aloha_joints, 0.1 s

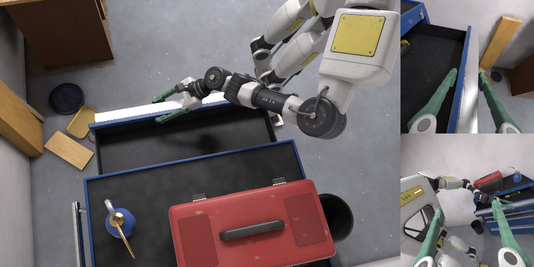R joints 78 47 -54 95 -56 56 -113, 475 -117 447, -32 94 -10, 91 27 -31, 124. L joints 58 52 -85 102 10 -49 -101, 622 333 69, 81 1 -59, 1 -100 0, 53. Torso joints 558. Camera 633 893 1256, -10 -35 -93, -98 20 3
[1.013, 0.913, -1.485, 1.774, 0.176, -0.852, -1.754, 0.43, 1.362, 0.818, -0.936, 1.657, -0.974, 0.974, -1.966, 1.00, 0.558]

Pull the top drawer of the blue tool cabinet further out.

[1.015, 0.839, -1.493, 1.780, 0.208, -0.927, -1.786, 0.35, 1.362, 0.820, -0.936, 1.657, -0.974, 0.977, -1.968, 1.00, 0.558]
